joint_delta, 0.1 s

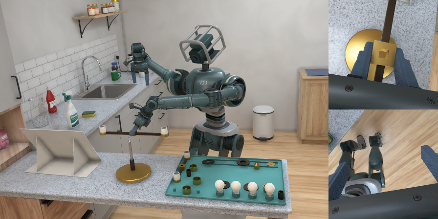R joints 154 55 -115 108 -48 107 -128, 330 -261 437, 0 0 -100, 0 -100 0, 110. L joints 100 18 -98 75 -75 49 -5, 596 -44 253, 30 -54 -78, -86 -51 2, 32. Torso joints 426. Base. Camera 1594 1310 920, -64 -70 -32, -72 69 -9

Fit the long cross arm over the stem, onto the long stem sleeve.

R501500500501501500501500 L485462507439506502474489 B500500500
